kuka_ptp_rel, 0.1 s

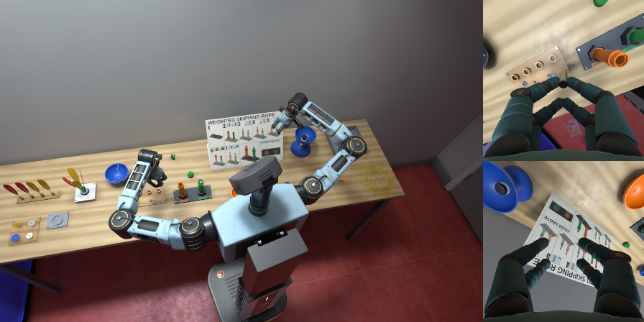R joints 99 75 -86 105 -87 86 97, 492 -345 322, 24 10 -97, -39 92 0, 42, tips 19 -29 131, 19 29 131, -19 29 131, -19 -29 131. L joints 68 59 -72 96 -102 90 -94, 495 305 175, 1 0 -100, -63 -78 -1, 7, tips 19 11 130, 19 -12 131, -19 -6 130, -19 4 130. Torso joints 768. Base. Camera -336 275 1541, 49 -25 -84, -39 -92 4

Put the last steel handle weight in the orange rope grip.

R: GRIP(41.7)
L: PTP_REL {A1 0.87, A2 -1.45, A3 -0.17, A4 2.27, A5 0.08, A6 1.51, A7 -3.12}
L: GRIP(0.0)
